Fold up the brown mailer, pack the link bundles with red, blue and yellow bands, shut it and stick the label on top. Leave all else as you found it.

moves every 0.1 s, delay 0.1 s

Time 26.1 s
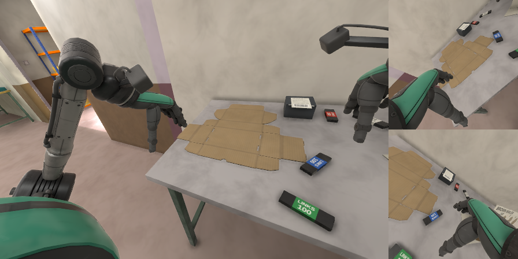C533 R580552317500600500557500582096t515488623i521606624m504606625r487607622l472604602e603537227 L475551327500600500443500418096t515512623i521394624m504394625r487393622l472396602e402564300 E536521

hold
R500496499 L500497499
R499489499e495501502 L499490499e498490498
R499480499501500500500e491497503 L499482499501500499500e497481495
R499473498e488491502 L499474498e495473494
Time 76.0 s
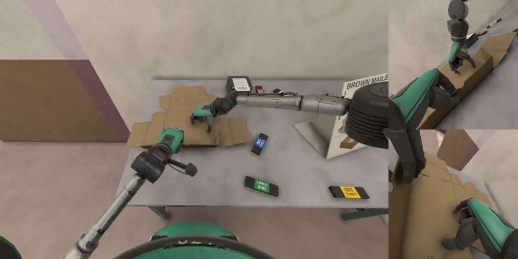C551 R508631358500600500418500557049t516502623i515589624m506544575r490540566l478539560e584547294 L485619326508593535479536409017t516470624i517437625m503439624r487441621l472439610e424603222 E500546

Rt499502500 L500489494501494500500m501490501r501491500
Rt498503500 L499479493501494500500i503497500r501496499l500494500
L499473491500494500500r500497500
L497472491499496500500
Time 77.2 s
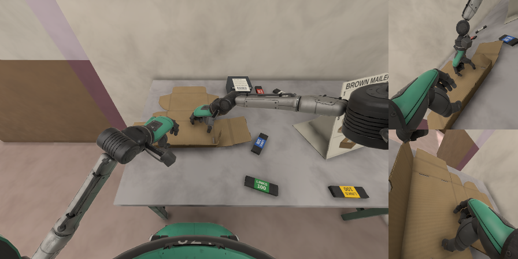C551 R508631358500600500418500557049t515503623i515590624m506544575r490540566l478539560e584547295 L478604323510597521456523413034t515478624i521429625m504429625r487428622l472426609e415599233 E500546

Rt496505499
Rt497505499
Rt497505500i500498500 L500501502
hold
hold
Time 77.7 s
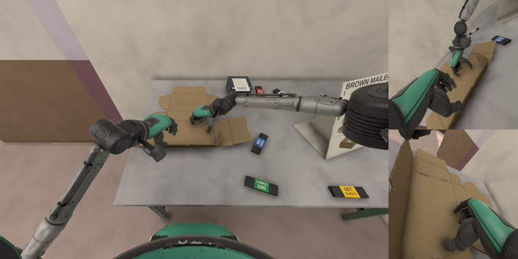C551 R508631358500600500418500557047t514505623i515590624m506544575r490540566l478539560e584547295 L477603323510598518452521415034t515478624i521429625m504429625r487428622l472426609e413598235 E500546

Ri501498500 L500501503
Rt498503500 L500502504
hold
hold
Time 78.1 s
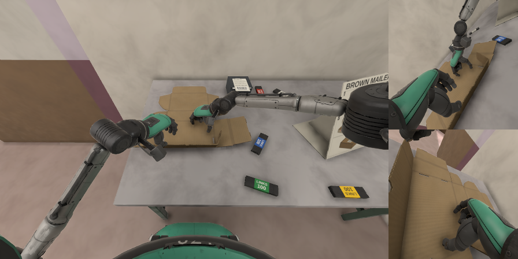C551 R508631358500600500418500557047t514505623i515590624m506544575r490540566l478539560e584547295 L477603323510598518452521415034t515478624i521429625m504429625r487428622l472426609e413598235 E500546

hold
Ri500498500 Li500499501
Lt500506502i499491502m500507496r500503499
Lt499518502i497480502m501519482r501517489l502511497
Lt500525501i495472499m502526462r502531469l506529484
Lt500526498i495477497m502516461r502526453l507533465
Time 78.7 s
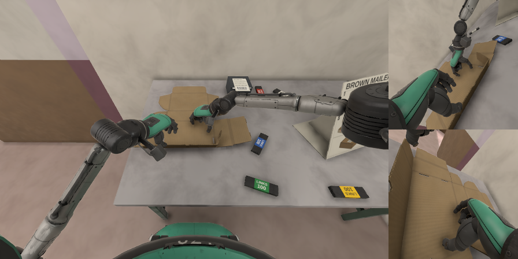C551 R508631358500600500418500557048t514504623i515590624m506544575r490540566l478539560e584547295 L477604324510598518452521415046t515490626i519413628m504445612r488441614l474435607e413598235 E500546

Ri501497501 Lt500517497i497486497m501505475r501511464l503520458
Lm500502490r500501479l500505469
Li500498499m500501494r501499493l500499487
Rt498503501 Lm500501495r500499496
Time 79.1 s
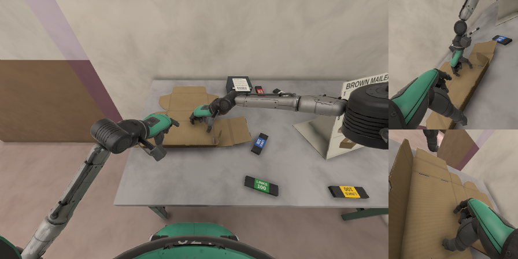C551 R508631358500600500418500557048t514504623i515589624m506544575r490540566l478539560e584547295 L477603324510598518452521415071t515511623i515395624m506456578r489460569l478462562e413599235 E500546

Lr500500498l501500498
hold
R502511498i500498500 Lr500500499l500500499
hold
